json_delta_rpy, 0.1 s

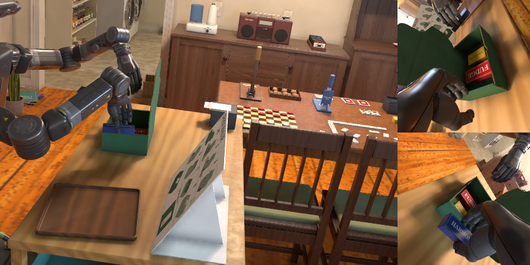R 542 -58 126, 20 5 -98, -22 98 0, 27, tips 16 26 124, 21 68 126, 4 67 125, -13 67 122, -28 64 109. L 523 292 144, 23 8 -97, -35 94 0, 30, tips 15 -24 124, 21 -69 126, 4 -69 125, -12 -70 121, -27 -72 109. Base. Camera 772 -1620 779, 2 93 -38, 99 2 12

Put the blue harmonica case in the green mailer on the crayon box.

{"right": {"position": {"x": 0.3, "y": 23.1, "z": -0.4}, "rotation": {"roll": 0.1, "pitch": 0.1, "yaw": -2.2}, "grip": 0.13}}
